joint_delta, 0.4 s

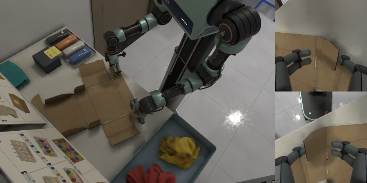R joints -15 -4 94 13 -79 -93, 320 -149 37, 0 28 -96, 0 96 28, 46, tips 0 -32 130, 12 31 131, -12 31 131. L joints -15 -3 94 14 -79 -93, 319 156 37, 0 -28 -96, 0 96 -28, 46, tips 0 32 129, 12 -31 131, -12 -31 131. Torso joints 920. Base. Camera 642 524 1080, -32 -40 -86, -89 45 12

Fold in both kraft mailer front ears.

R494504532589468490501t500500500i500500500m500500500 L492506533592471495501t500501501i500500500m500500500 B500500500
